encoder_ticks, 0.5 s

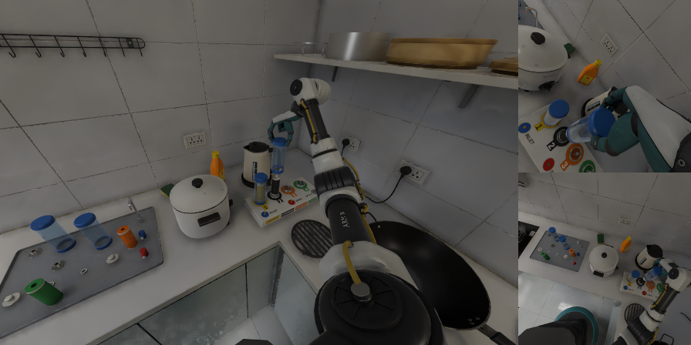R joints 58 59 71 60 -100 -24, 479 -608 1144, -1 -1 -100, 99 17 -1, 49, tips 16 15 124, 24 79 125, 6 79 125, -10 44 56, -22 42 50. Torso joints 347. Base. Head -45 34. Camera 72 -70 1465, 57 -58 -58, -71 -71 2
2707,2716,2855,2728,905,1779,49,16,15,124,24,79,125,6,79,125,-10,44,56,-22,42,50,347,0,0,2048,1535,2433

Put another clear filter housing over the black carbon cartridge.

2678,2726,2865,2747,926,1786,35,18,42,118,23,64,123,6,66,122,-10,44,56,-22,41,51,347,0,0,2048,1536,2434
